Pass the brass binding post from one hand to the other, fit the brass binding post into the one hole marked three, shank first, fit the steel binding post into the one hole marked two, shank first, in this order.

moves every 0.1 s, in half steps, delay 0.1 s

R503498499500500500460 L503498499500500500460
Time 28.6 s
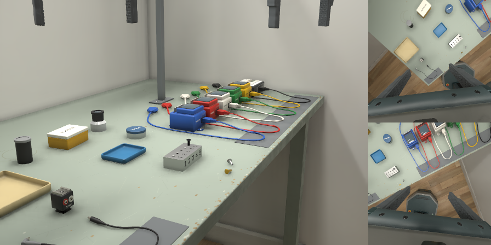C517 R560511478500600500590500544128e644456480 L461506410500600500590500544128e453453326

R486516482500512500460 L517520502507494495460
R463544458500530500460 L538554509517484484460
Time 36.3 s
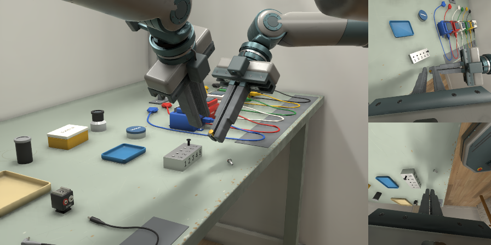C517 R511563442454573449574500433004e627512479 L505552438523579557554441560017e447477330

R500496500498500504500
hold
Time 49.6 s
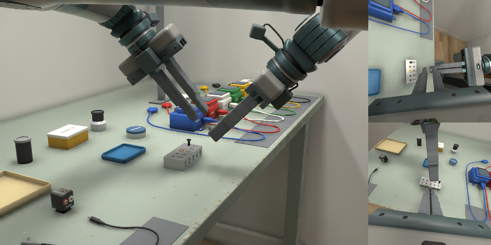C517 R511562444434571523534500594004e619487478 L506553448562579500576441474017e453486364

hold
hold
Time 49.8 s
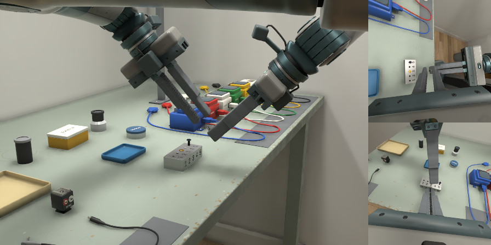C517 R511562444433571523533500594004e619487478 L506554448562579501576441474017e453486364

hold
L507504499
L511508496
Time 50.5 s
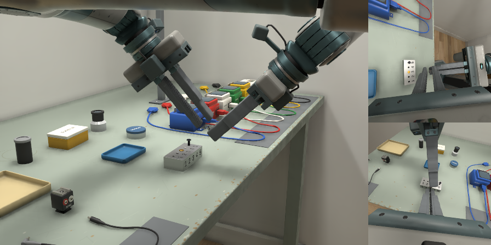C517 R511562444433571523533500594004e619487478 L508556447562579500576441473017e453488364

L508506497
L508504497
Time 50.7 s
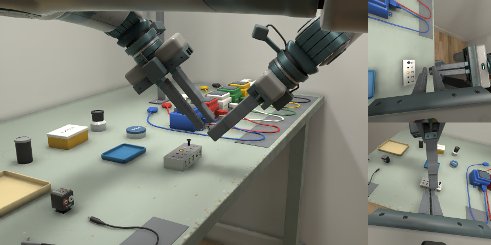C517 R511562444433571523533500594004e619487478 L509557447562579501576441473017e453488364

L505502498
hold
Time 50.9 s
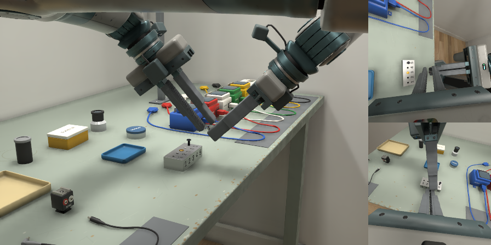C517 R511562444433571523533500594004e619487478 L509557447562579501576441474017e453488364

hold
L503498499500500500483
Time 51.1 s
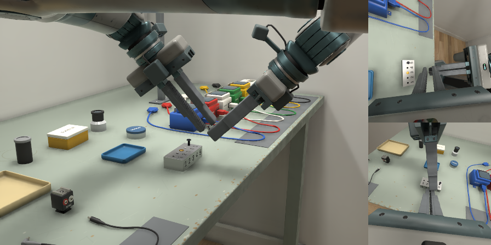C517 R511562444433571523533500594004e619487478 L509558447562579501576441474017e453488364

hold
hold
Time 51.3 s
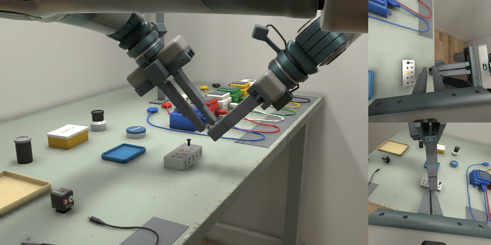C517 R511562444433571523533500594004e619487478 L509558447562579501576441474009e453488364

hold
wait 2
R503498499500500500516
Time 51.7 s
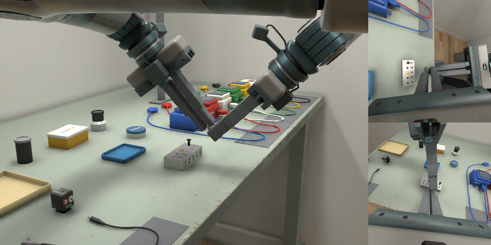C517 R511562444433571523533500594004e619487478 L509558447562579501576441474009e453488364

hold
hold
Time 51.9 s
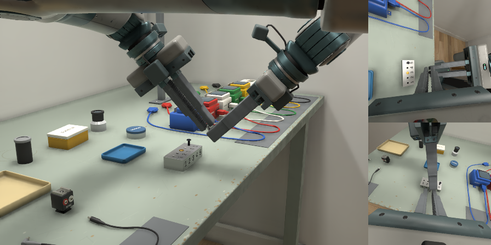C517 R511562444433571523533500594020e619487478 L509558447562579501576441474009e453488364

hold
R508494497 L501496498499500502500
R521486494 L496494500
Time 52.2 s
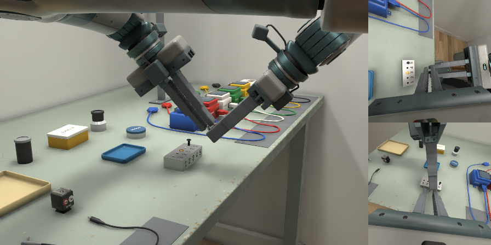C517 R511562444433571523533500594020e619487478 L509558447562579500576441474009e453488364

R534474494502500501508 L491492500501500507500
R543464499 L486494502505500513500
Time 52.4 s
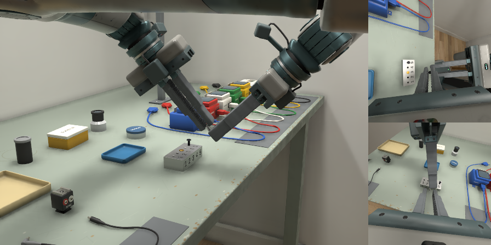C517 R513560443433571523533500594021e621486479 L508557447561579500577441474009e453488364

R546450507 L480498504509500522500
R549440513e551448514 L474502503512500530500e499468497
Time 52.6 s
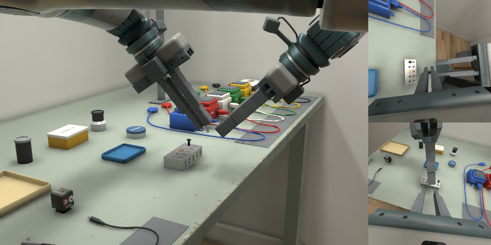C517 R517556444433571524533500594028e624484480 L507557447556583502580446472009e453486363

R542444514 L470506503513500537500e501458494
R527464509 L470508503514500540500
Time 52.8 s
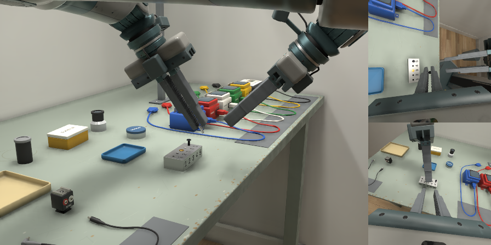C517 R521551445433570524533500594028e629479481 L504558447547588505585456471009e453483362

L467510504514500540500
L467510504514498540500
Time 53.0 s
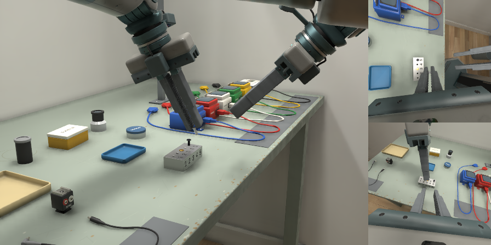C517 R522549446433571523533500594028e630477481 L501559448536593509590468469009e453479361

L469512505514498540500
L473512505515500538500
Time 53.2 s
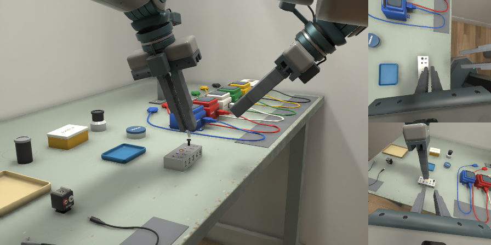C517 R522549446433571523533500594028e630477481 L498560448525596513593480469009e453477361

L479514503512500535500
L484514501509500527500
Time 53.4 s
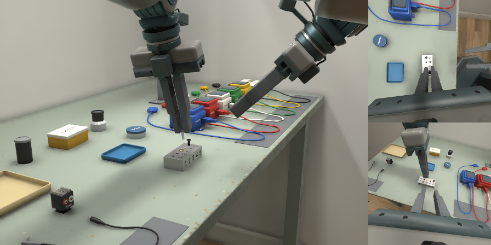C517 R522549446433571523533500594028e630477481 L496561449514597517594492468009e453475361

L490512502507500519500
L495510502
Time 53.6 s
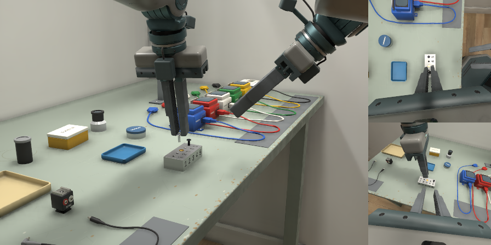C517 R522549446433571523533500594028e630477481 L494563449508598519595499468009e454474362

L498508499
hold
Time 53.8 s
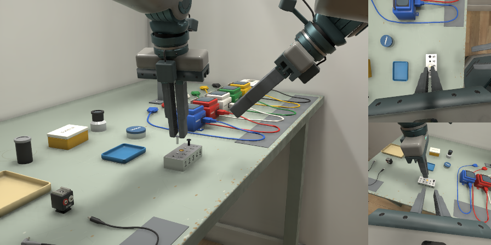C517 R522550446433571523533500594028e630477481 L494564449507598520595500468009e454475362

hold
L503498499
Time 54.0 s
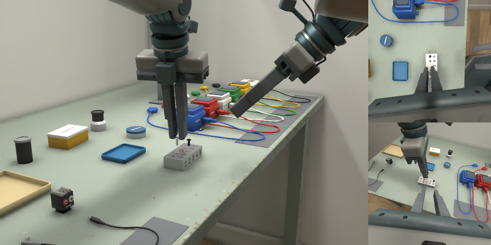C517 R522550446433571523533500594028e630477481 L494564449507598520595500468009e454475362

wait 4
L503500499502500501500
L503504499504500500500
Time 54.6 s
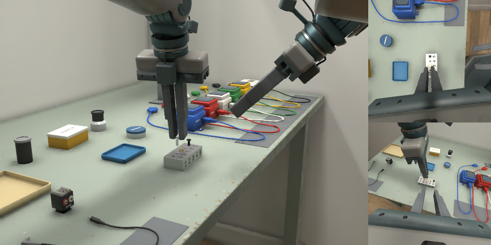C517 R522550446433571523533500594028e630477481 L494564449507598520595500468009e454475362

L503508499507500499500
L503510499
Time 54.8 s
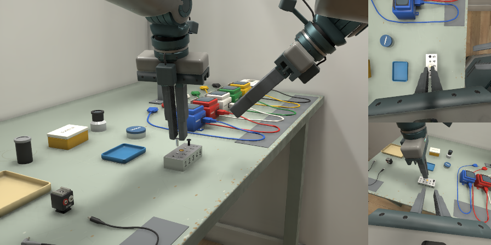C517 R522550446433571523533500594028e630477481 L494565449507597522595501468009e453476361

L503510499
L503510499
